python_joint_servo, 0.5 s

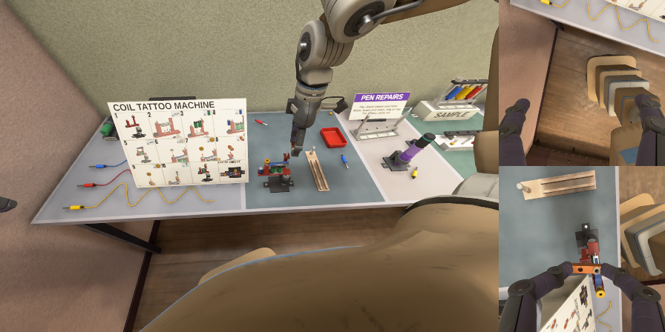R joints 134 36 -122 121 -70 26 19, 341 -268 1018, 0 -1 -100, -87 49 0, 30, tips 0 -18 146, 0 29 146. L joints 163 38 -124 119 -82 54 -113, 283 298 1166, 0 0 -100, 0 -100 0, 126, tips 0 75 146, 0 -74 147. Torso joints 497. Base. Camera 89 -28 1357, 55 -23 -81, -38 -92 0
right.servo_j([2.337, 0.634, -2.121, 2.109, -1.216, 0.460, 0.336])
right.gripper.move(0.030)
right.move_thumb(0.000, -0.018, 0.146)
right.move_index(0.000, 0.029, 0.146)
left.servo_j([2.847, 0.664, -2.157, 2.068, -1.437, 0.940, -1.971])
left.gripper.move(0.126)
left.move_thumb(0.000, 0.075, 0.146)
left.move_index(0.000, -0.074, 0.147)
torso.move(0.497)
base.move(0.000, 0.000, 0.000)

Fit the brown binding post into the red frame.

right.servo_j([2.304, 0.603, -2.108, 2.121, -1.184, 0.429, 0.223])
right.gripper.move(0.015)
right.move_thumb(0.000, -0.006, 0.141)
right.move_index(0.000, 0.008, 0.140)
left.servo_j([2.847, 0.665, -2.157, 2.069, -1.437, 0.940, -1.971])
